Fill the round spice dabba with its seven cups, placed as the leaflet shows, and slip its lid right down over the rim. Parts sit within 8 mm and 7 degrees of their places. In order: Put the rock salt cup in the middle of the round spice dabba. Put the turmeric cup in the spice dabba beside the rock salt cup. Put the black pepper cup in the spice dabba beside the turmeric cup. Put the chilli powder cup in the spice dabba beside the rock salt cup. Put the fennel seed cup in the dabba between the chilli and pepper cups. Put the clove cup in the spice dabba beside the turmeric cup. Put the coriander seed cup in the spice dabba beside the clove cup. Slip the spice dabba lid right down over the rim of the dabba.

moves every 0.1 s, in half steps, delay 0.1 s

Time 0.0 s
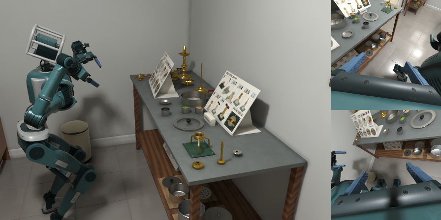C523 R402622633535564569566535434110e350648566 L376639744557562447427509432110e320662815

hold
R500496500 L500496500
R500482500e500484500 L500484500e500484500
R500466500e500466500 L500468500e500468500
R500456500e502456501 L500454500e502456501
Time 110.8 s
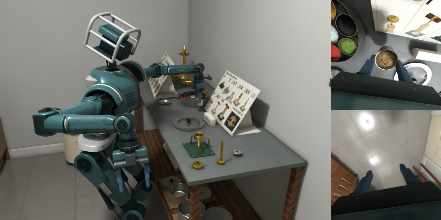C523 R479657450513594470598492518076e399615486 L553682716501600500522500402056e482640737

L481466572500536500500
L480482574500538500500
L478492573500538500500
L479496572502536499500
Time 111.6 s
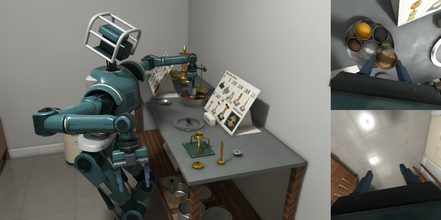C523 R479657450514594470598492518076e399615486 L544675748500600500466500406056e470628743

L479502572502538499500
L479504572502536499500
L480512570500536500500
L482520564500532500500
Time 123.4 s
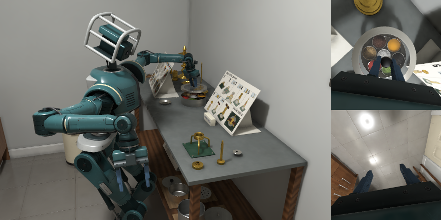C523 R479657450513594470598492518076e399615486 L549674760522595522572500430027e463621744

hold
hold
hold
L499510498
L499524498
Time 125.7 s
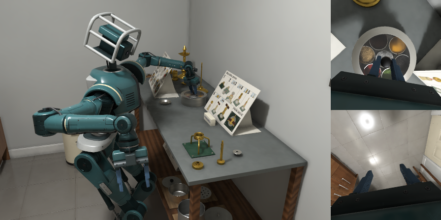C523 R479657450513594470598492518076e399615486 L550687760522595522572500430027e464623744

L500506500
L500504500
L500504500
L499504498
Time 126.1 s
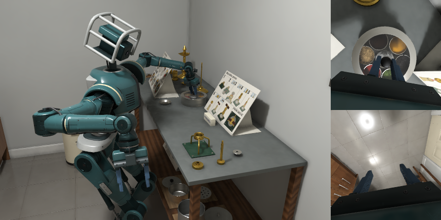C523 R479657450513594470598492518076e399615486 L550689760522595522572500431027e464623744

L499504498
L500504500
L500504500
L500506500
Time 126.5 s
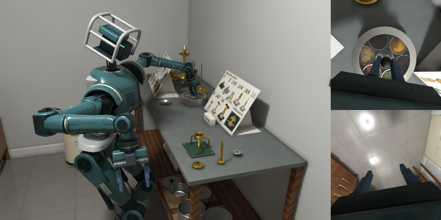C523 R479657450513594470598492518076e399615486 L550690760521595522572500431027e464623744

L500508500500500500500
L500500500
hold
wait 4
L500500500500500500523
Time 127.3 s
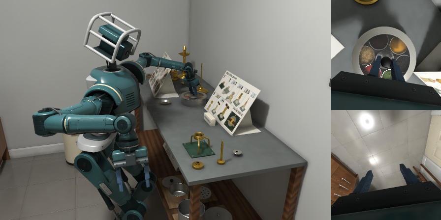C523 R479657450513594470598492518076e399615486 L550690760521595522572500431027e464623744

hold
hold
hold
hold
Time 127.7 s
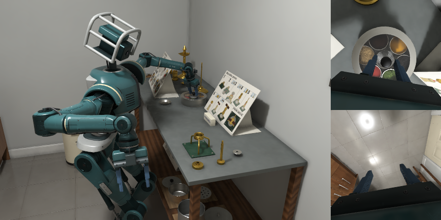C523 R479657450513594470598492518076e399615486 L550690760521595522572500431050e464623744

hold
L500496500
L500478500
L497456499
L490432491
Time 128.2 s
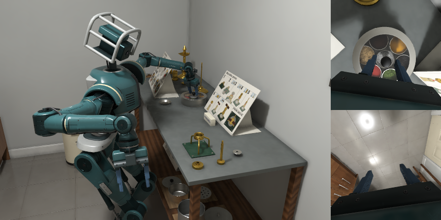C523 R479657450513594470598492518076e399615486 L550688760521595522572500431050e464623744

L481416482500500500510
L466416467
L450424456
L446434452
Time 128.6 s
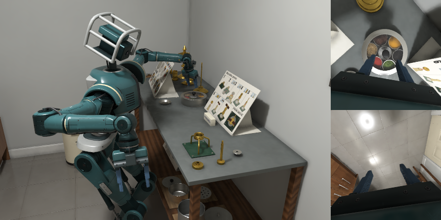C523 R479657450513594470598492518076e399615486 L545671756522595522572500431060e458615744

L449444453
L460460463
L474474476
L489488490
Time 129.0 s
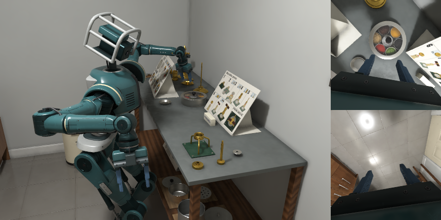C523 R479657450513594470598492518076e399615486 L535659746522595523572500431060e448605743

L497498497
hold
hold
hold
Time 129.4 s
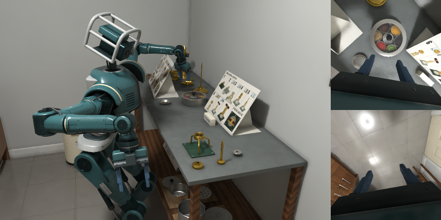C523 R479657450513594470598492518076e399615486 L533657745521595522572500431060e447604742

hold
hold
hold
hold
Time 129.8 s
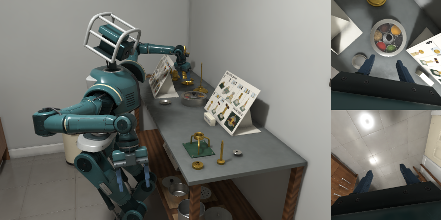C523 R479657450513594470598492518076e399615486 L533657745521595522572500431060e447604742

hold
hold
hold
hold
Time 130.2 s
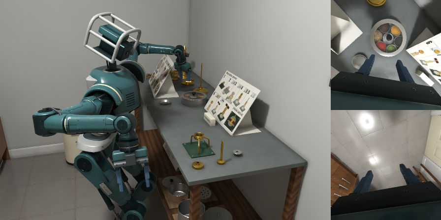C523 R479657450513594470598492518076e399615486 L533657745521595522572500431060e447604742

done
